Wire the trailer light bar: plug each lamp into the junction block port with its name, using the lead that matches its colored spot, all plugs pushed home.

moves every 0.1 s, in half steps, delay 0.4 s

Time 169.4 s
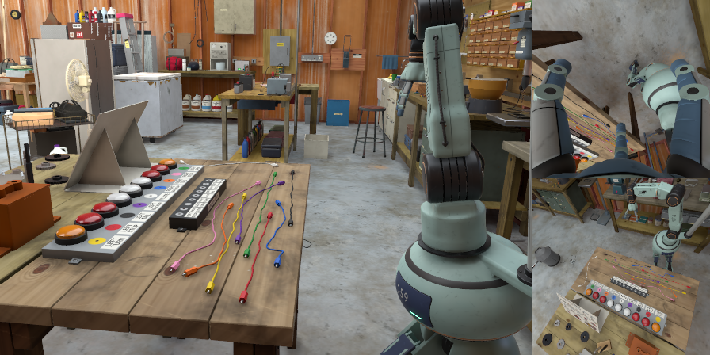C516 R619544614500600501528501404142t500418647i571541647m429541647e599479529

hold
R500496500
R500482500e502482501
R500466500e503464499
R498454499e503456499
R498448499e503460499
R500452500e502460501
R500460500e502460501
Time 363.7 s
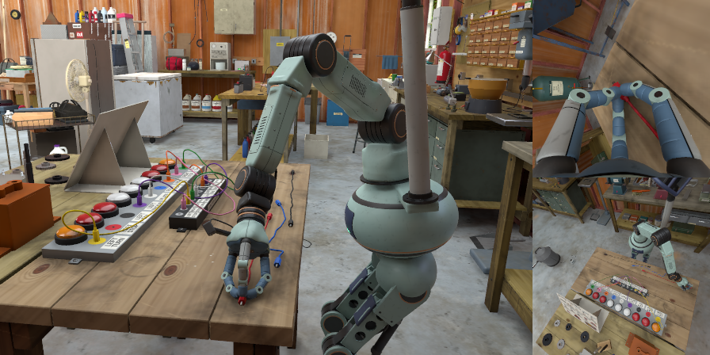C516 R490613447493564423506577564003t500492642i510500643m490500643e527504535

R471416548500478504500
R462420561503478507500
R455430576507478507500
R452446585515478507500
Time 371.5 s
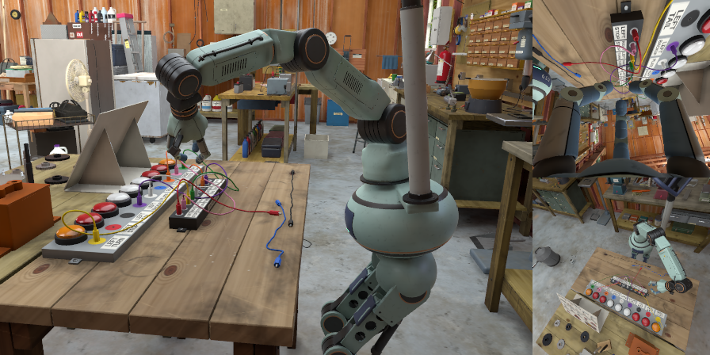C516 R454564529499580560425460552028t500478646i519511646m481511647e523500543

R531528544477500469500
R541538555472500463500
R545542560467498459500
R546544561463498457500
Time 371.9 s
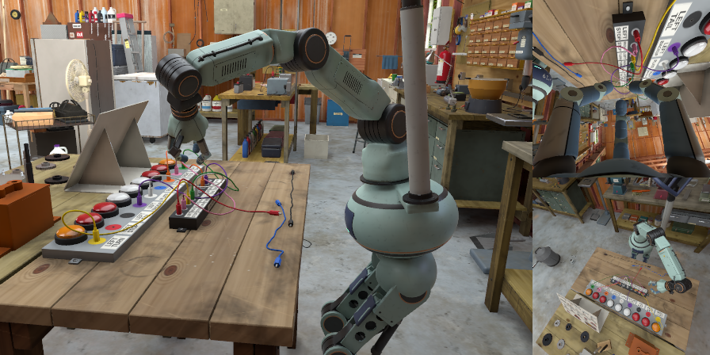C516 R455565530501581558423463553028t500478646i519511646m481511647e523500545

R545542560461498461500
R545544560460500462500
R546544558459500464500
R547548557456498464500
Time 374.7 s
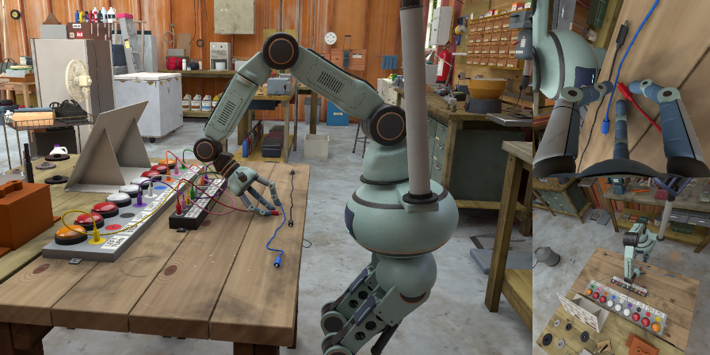C516 R505611564574564478439577519028t500478646i519511646m481511647e509501583

Ri501502501
Rt500505500i496499501m504499500
R500506500
R502508501i496499500m504498500
R502510501t500501500i498501500m501501500
R500510500t500508497i489496495m510496496
R501510498t500517491i478491487m521491487
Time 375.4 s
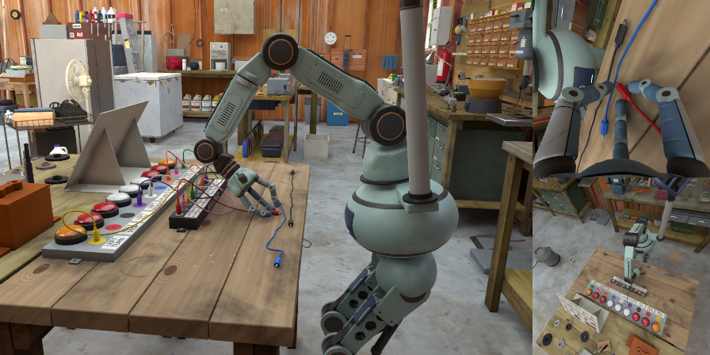C516 R505612564574564478439577519021t500482646i516508647m483508646e509502583

R503510499t500525484i469486476m531486477
Rt500517489i473489480m528489480
Rt500512493i479494486m521494487
Rt500512493i477493485m522494486
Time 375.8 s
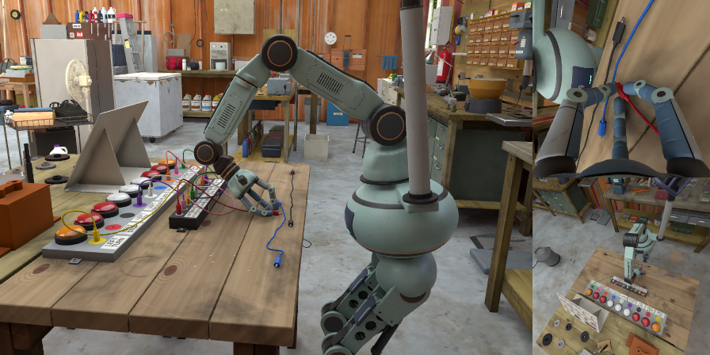C516 R505613564574564478439577519010t500487645i512503644m487503645e509502583

Rt500513492m523494485
Rt500516490i473491480m527492481
R500506500t500518488i471490477m529490478
R500508500t500519488i470490477
Rm530490477
hold
R498500499502500504500i470490476
R498488499
R495464497505500508500
R492438495507500514500t500515489i469488474m531489475
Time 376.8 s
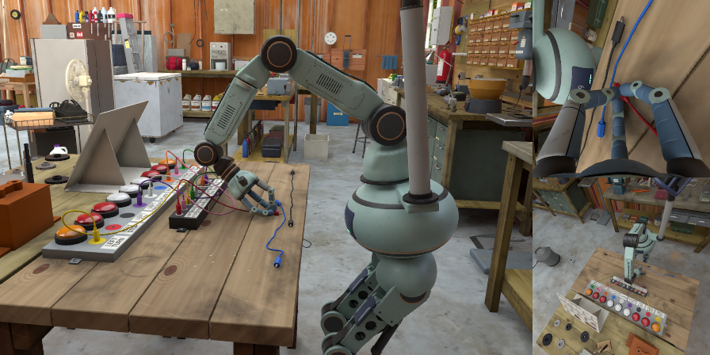C516 R505614564574563478439577518004t500492642i510500643m489500643e508503583

R488410492510500521500
R485388490513500525500
R482378488515500529500t500516488i471487475m530488475
R477378485515500531500
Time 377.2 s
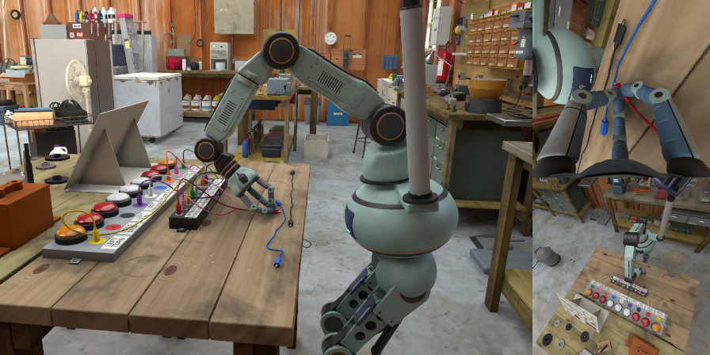C516 R504608564571568480436574521002t500495641i510502643m489501643e514495582

R459396478515500531500
R436412470514502530500
R415440462514502530500
R405470455514502533500
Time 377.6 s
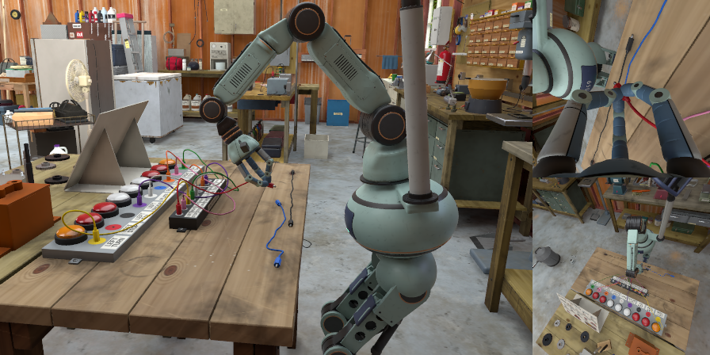C516 R500584562555583487422556528001t500495641i510502643m489501643e534475581

R402486453514502533500
R401494455514502533500
R399498454513502535500
R402500453512502534500
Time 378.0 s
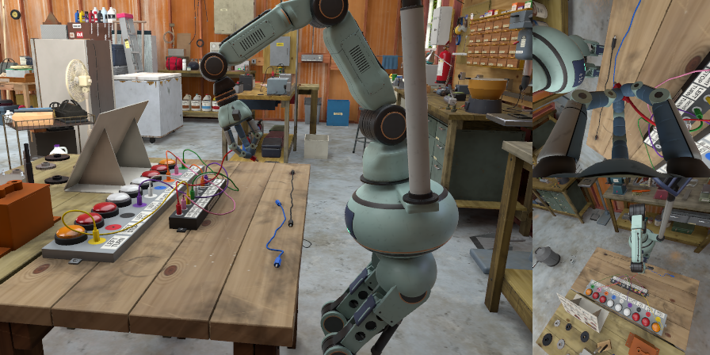C516 R487568556536593496413536533001t500495641i510502643m489501643e540472579

R402500453512502536500
R401502455512502536500
R399502454512502536500
R400504452510500535500
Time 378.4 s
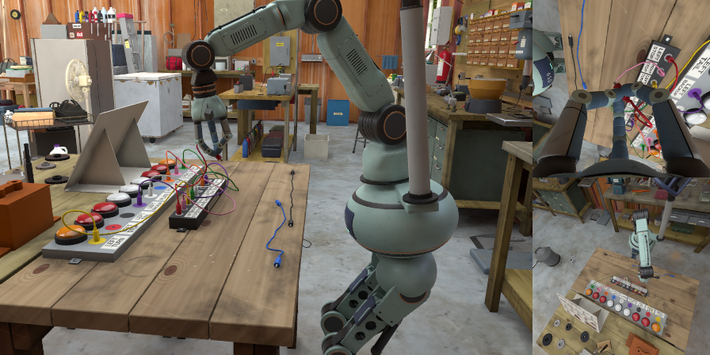C516 R464565547512599506408509537001t500495640i510502643m489502643e534477572

R403504454510500535500
R401508455512502536500
R405522455512502536500
R410542458510500535500
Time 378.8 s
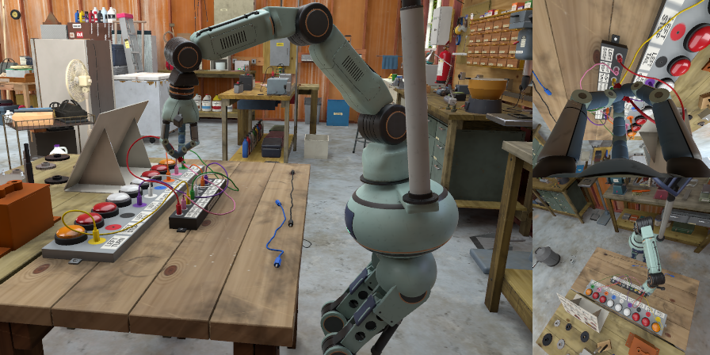C516 R442565537486598515410481539001t500495640i510502643m489502643e527485563

R429572466509500534500
R450598477508500532500
R469616485507498526500
R483618489505498518500
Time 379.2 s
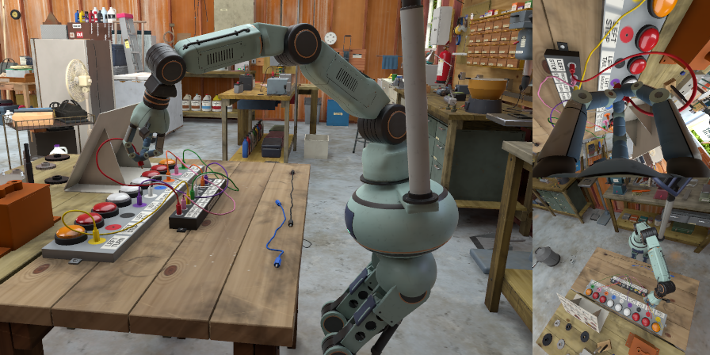C516 R420566527462590524418456537001t500495640i510502643m489502643e519499553

R492594495
R494566498501500503500
R497534501501500503500t500516490i469486475m531487475
R500518500
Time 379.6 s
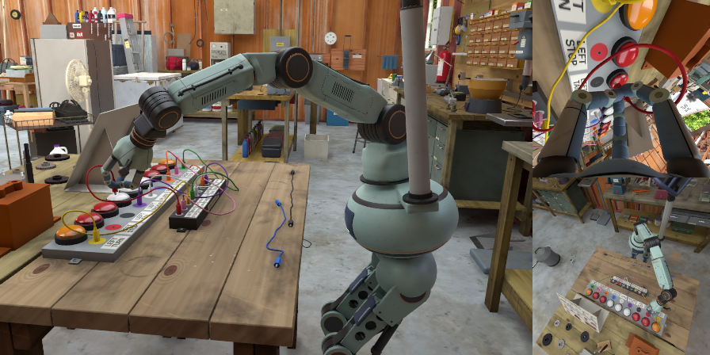C516 R407584521444577529430437534001t500496640i510502643m489502643e514513546

R502510501
hold
Rt500517488i468486473m532486473
R500500500
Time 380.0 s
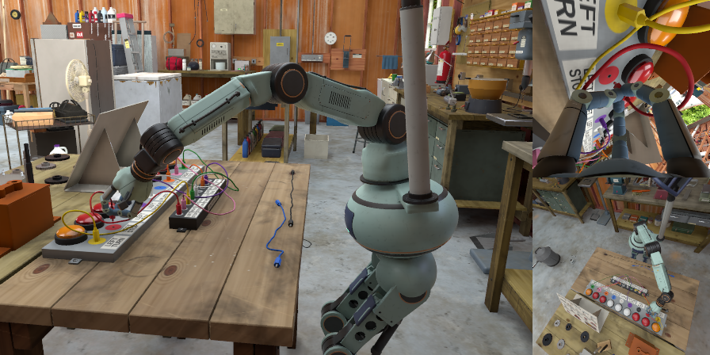C516 R405599521441575530433433533001t500496640i510502644m489502644e511521544

hold
hold
R499504497498500499500
R500506496496500495500
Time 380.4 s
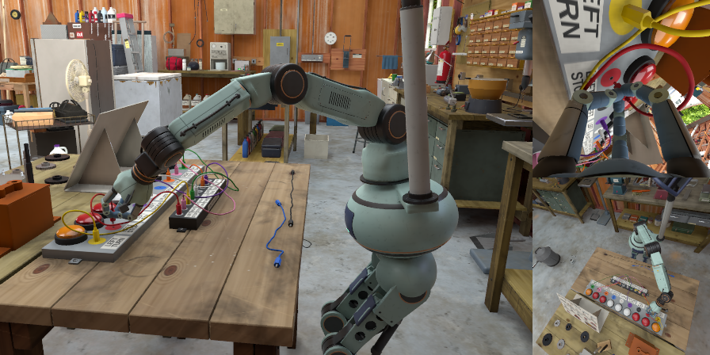C516 R405600521441575530433433533001t500496641i510502644m489502644e511521544

R500506496
R501508498
R500510500
R500510500
R500512500
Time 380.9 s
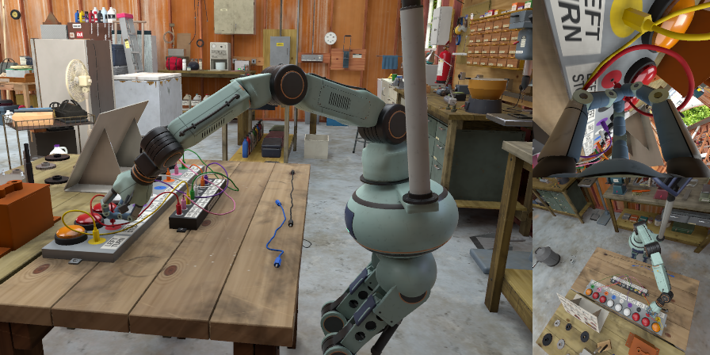C516 R405601520442576529432435534000t500496641i510502644m489502644e511522544

R500516500
R500520500i468485473
R500522500
R500522500
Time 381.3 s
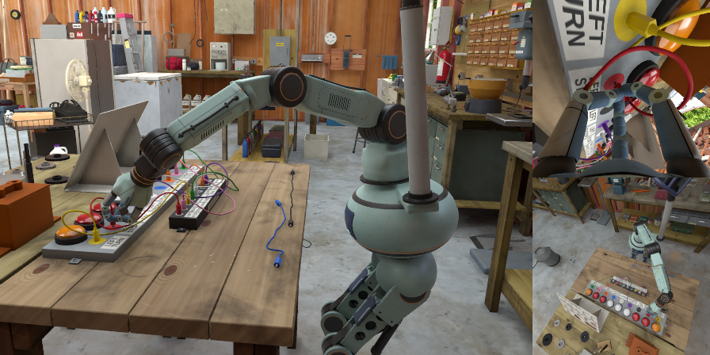C516 R406603520442576529432435534000t500496641i510502644m489502644e510523544

R500522500t500514490i468484472
hold
hold
hold
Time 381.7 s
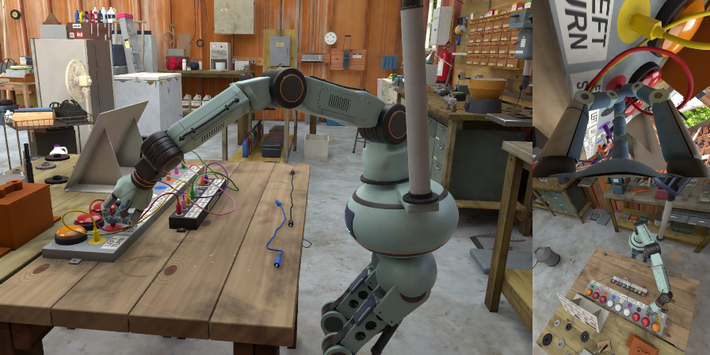C516 R406604520442576529432435534000t500499639i510503645m489503645e510524544

hold
R500522500
R500526500
hold
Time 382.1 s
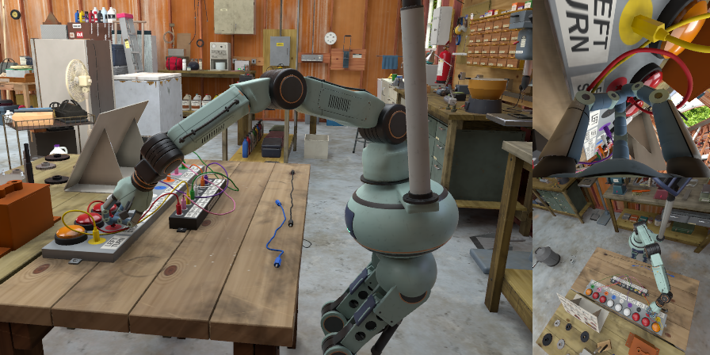C516 R405605520441576529432435534000t500500638i510504645m490504645e510524544

R499522502
hold
hold
R500508500t500509494i470485475m529485476
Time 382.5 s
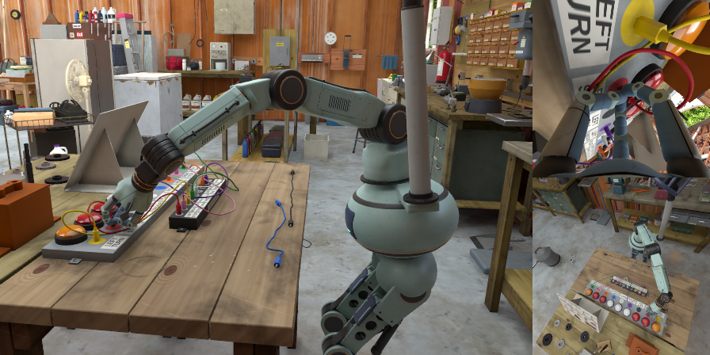C516 R406606520442576529432435534000t500501638i510503645m490504645e510525543

R500504500t500497501i484493489m516492489
R500502500t500483506i502504499m498503499
Rt500478508i509508502m491507502
Ri510510503m490509503
R501500498t500488504i510509503m490509503
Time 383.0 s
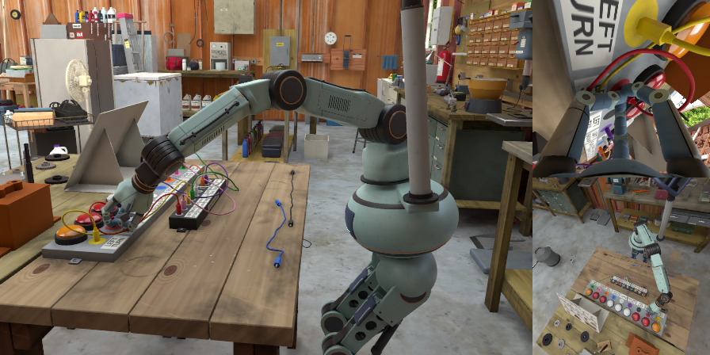C516 R406606520442576529432435534000t500501638i510503645m490504645e510525543

R507496497t500488504i504503501m496503501
R510490495t500487505i501500500m499500500
R517480492t500488505i499499500m502499500
R522470488t500490504
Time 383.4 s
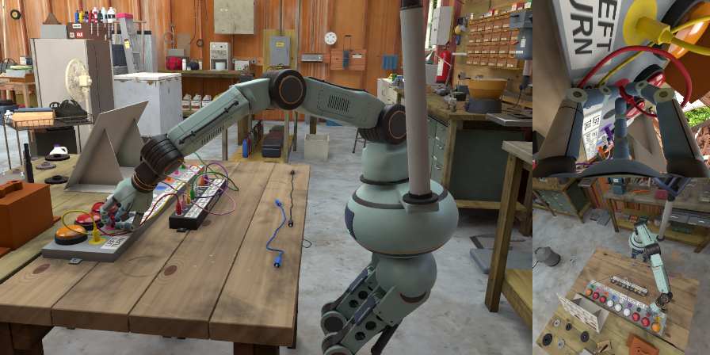C516 R406606520442576529432435534020t500487643i518510646m482510646e510524544

R529462485t500497501m501499500
R533450486t500504499
R539422487t500505498
R541396491t500504498
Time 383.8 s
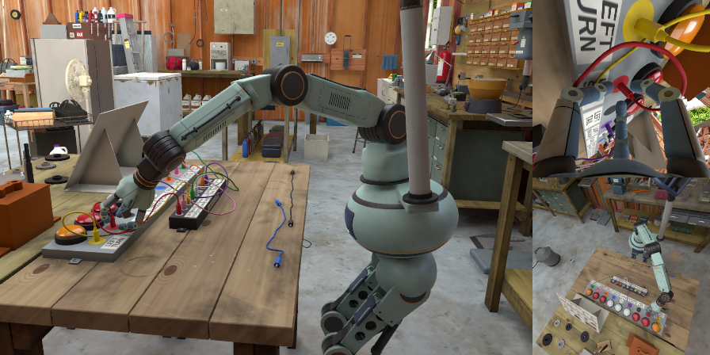C516 R408603519442576529432435534031t500476647i520512647m480512647e511521543

R537380498t500502499
R529376507
R523378512504498498500
R525378516507492497500
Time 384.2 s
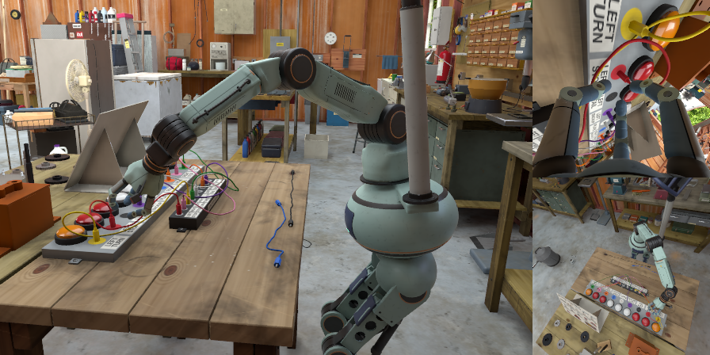C516 R416588515442576529432435534030t500476647i520512647m481511647e519505544

R541390524513484494500
R560410536521476490500
R578442548529468485500
R590474556533466479500
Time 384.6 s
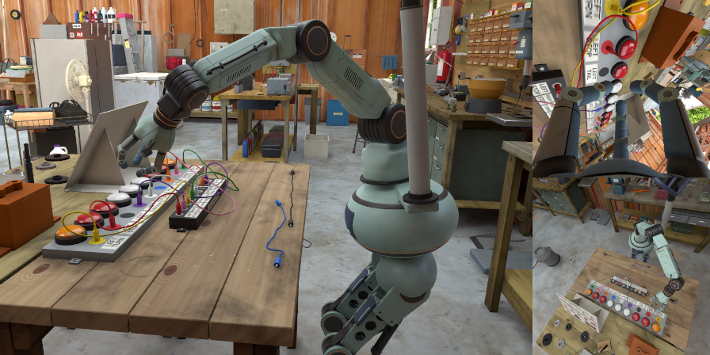C516 R422564516442576529431435533029t500478647i520512647m481511647e526494548

R592498557535464475500
R593516555537462472500
R592528553538464470500
R589538550537464469500
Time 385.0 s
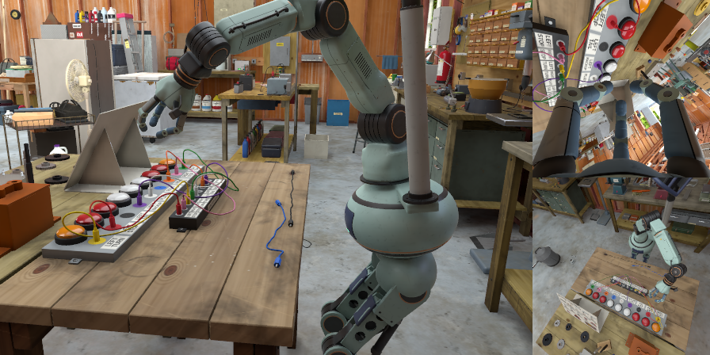C516 R438544526442576530422438506029t500478647i520512647m481511647e542475560

R584546547537464469500
R582552546538464467500
R579552544537464465500
R580554545536462463500
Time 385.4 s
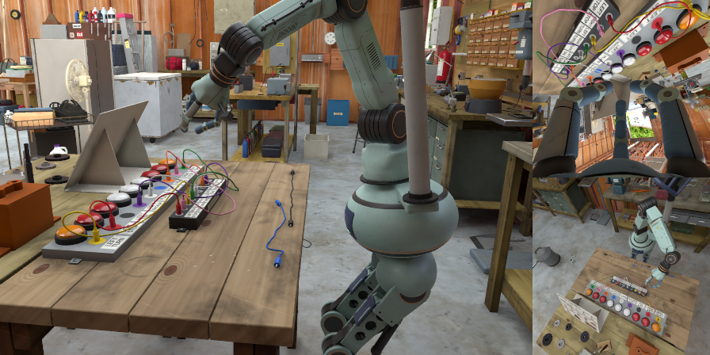C516 R458548537448578536415459467029t500478647i520512647m481511647e553467569

R580552542533462464500
R578552541534462462500
R574554541534462462500
R571558541535464461500
